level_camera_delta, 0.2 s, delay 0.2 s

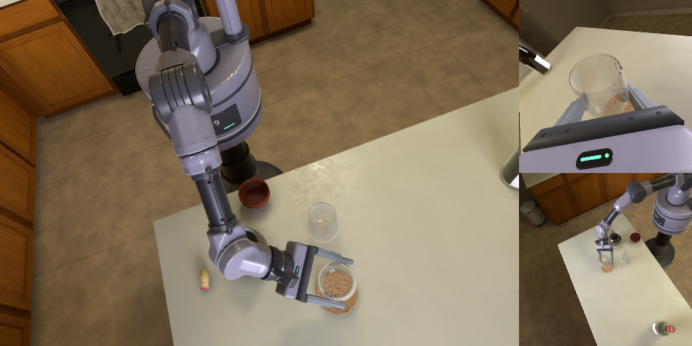R 43 822 196, 80 60 -10, -30 25 -92, 82. Camera 918, -14 85 51, 99 17 0

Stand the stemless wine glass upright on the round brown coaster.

R501519495475501506484
